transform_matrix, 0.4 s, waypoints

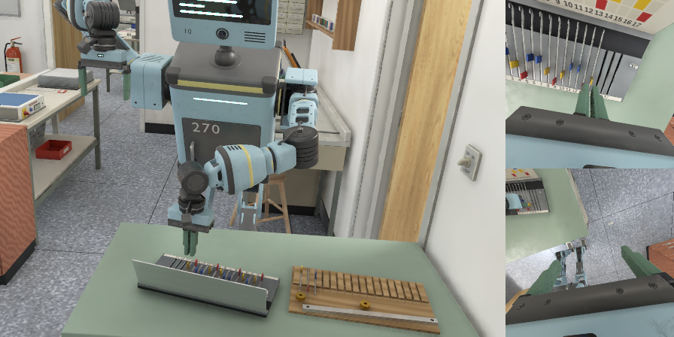R 365 -293 1171, 0 0 -100, 0 -100 0, 110. L 542 0 814, 0 0 -100, -16 -99 0, 5. Base. Camera 1640 227 1477, -93 -7 -35, -10 99 8
right matrix: 1.000 0.000 0.003 0.365 0.000 -1.000 0.001 -0.293 0.003 -0.001 -1.000 1.171; gripper: 0.110
left matrix: 0.988 -0.156 -0.001 0.542 -0.156 -0.988 0.001 0.000 -0.002 -0.001 -1.000 0.814; gripper: 0.005
base: 0.000 0.000 0.000

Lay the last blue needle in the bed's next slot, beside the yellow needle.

right matrix: 1.000 0.000 0.002 0.365 0.000 -1.000 0.000 -0.293 0.002 0.000 -1.000 1.171
left matrix: 0.992 -0.125 0.000 0.533 -0.125 -0.992 0.006 0.082 -0.001 -0.006 -1.000 0.842; gripper: 0.008
